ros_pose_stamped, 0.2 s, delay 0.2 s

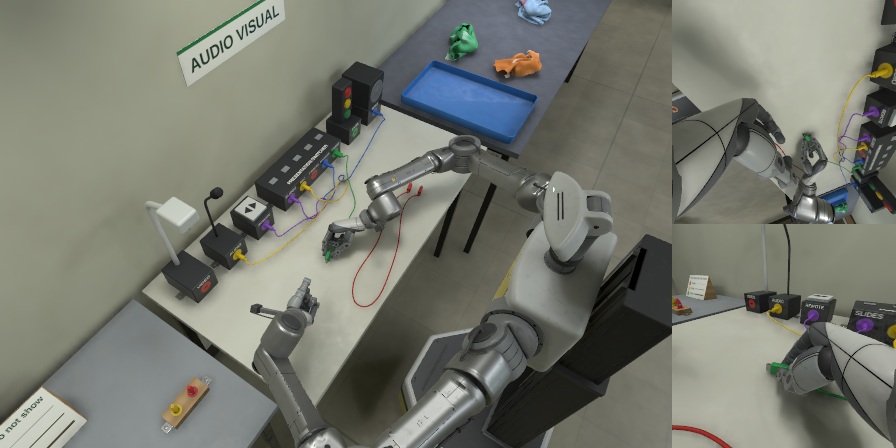R 618 76 17, -3 60 -80, 94 28 18, 0, tips 19 54 129, 16 76 137, 7 47 75, -11 44 67. L 562 273 157, 30 -95 -8, 3 -7 100, 11, tips 17 -31 122, 18 -71 123, 7 -47 80, -11 -44 71. Base. Camera 165 724 1206, 34 -50 -79, -83 -56 0
right_pose: {position: {x: 0.6178, y: 0.0760, z: 0.0166}, orientation: {x: -0.546, y: -0.775, z: -0.252, w: 0.195}}
right_gripper: {position: 0.0000}
right_thumb: {thumb_x: 0.0195, thumb_y: 0.0538, thumb_z: 0.1294}
right_index: {index_x: 0.0155, index_y: 0.0757, index_z: 0.1366}
right_middle: {middle_x: 0.0071, middle_y: 0.0474, middle_z: 0.0752}
right_ring: {ring_x: -0.0107, ring_y: 0.0438, ring_z: 0.0671}
left_pose: {position: {x: 0.5624, y: 0.2733, z: 0.1575}, orientation: {x: 0.725, y: 0.114, z: 0.101, w: 0.672}}
left_gripper: {position: 0.0113}
left_thumb: {thumb_x: 0.0165, thumb_y: -0.0312, thumb_z: 0.1220}
left_index: {index_x: 0.0178, index_y: -0.0705, index_z: 0.1234}
left_middle: {middle_x: 0.0067, middle_y: -0.0469, middle_z: 0.0799}
left_ring: {ring_x: -0.0108, ring_y: -0.0438, ring_z: 0.0711}
base: {forward: 0.0000, left: 0.0000, turn_left: 0.000}

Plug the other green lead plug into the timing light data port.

right_pose: {position: {x: 0.6178, y: 0.0760, z: 0.0167}, orientation: {x: -0.546, y: -0.775, z: -0.252, w: 0.195}}
right_thumb: {thumb_x: 0.0201, thumb_y: 0.0660, thumb_z: 0.1238}
right_index: {index_x: 0.0191, index_y: 0.0521, index_z: 0.1297}
right_middle: {middle_x: 0.0072, middle_y: 0.0472, middle_z: 0.0744}
right_ring: {ring_x: -0.0107, ring_y: 0.0437, ring_z: 0.0650}
left_pose: {position: {x: 0.5625, y: 0.2733, z: 0.1574}, orientation: {x: 0.725, y: 0.113, z: 0.101, w: 0.671}}
left_gripper: {position: 0.0116}
left_thumb: {thumb_x: 0.0166, thumb_y: -0.0311, thumb_z: 0.1220}
left_index: {index_x: 0.0178, index_y: -0.0695, index_z: 0.1232}
left_middle: {middle_x: 0.0066, middle_y: -0.0471, middle_z: 0.0803}
left_ring: {ring_x: -0.0108, ring_y: -0.0439, ring_z: 0.0707}
